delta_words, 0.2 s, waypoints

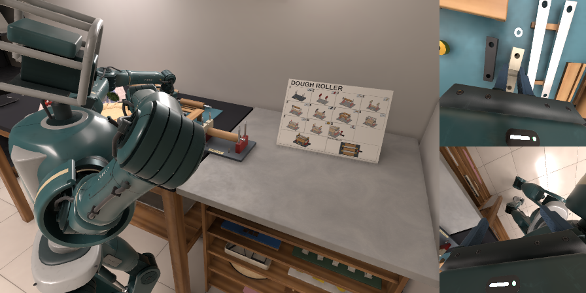R -163 440 564, 0 100 -1, -55 -1 -83, 110. L -284 633 1350, -17 98 12, 58 0 82, 20. Base. Camera 1573, 0 52 85, 100 0 0

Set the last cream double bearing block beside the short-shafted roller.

L up 11 tipaway 0 close 20 B500500500
